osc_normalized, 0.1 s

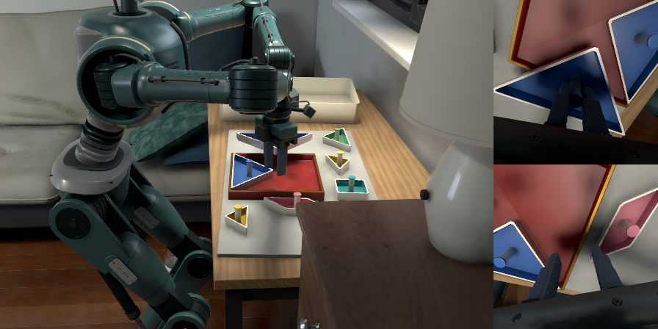R 373 -86 94, 0 -1 -100, 56 -83 1, 41. L 378 111 101, 0 0 -100, -98 -21 0, 17. Base. Camera 340 -1382 695, -2 91 -42, 100 3 1

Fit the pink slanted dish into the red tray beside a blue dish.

[0.080, -0.111, -0.001, -0.004, 0.003, -0.043, 0.26, -0.016, -0.074, -0.037, 0.000, 0.000, 0.000, 0.99, 0.000, 0.000, 0.000]
